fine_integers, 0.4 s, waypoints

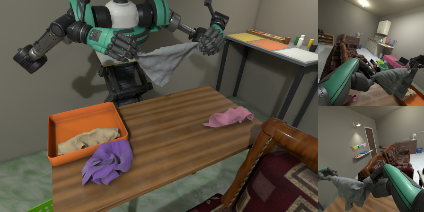R 547 -124 339, 6 83 -56, 96 11 27, 0, tips 16 44 122, 21 59 124, 4 58 124, -13 55 122, -28 57 109. L 547 156 308, 8 -84 -54, -97 7 -25, 0, tips 16 -43 122, 21 -57 125, 4 -56 124, -13 -53 122, -28 -54 109. Base. Camera 1140 -333 541, -73 38 -56, 46 89 1
54653,-12444,33911,-14585,-18949,-10643,0,1562,4370,12185,2091,5871,12442,394,5822,12434,-1252,5498,12165,-2777,5688,10919,54744,15600,30845,14906,-18416,10763,0,1560,-4342,12249,2144,-5686,12508,410,-5626,12419,-1271,-5260,12196,-2806,-5425,10881,0,0,0

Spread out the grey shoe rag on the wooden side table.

54738,-12809,32723,-14872,-18815,-10743,25,1587,4831,12006,2070,5452,12311,403,5720,12401,-1254,5577,12166,-2770,5684,10921,54482,16240,32437,14836,-18621,10601,0,1611,-4910,11984,2065,-5137,12295,416,-5477,12354,-1272,-5254,12198,-2798,-5422,10882,5,-2,-1
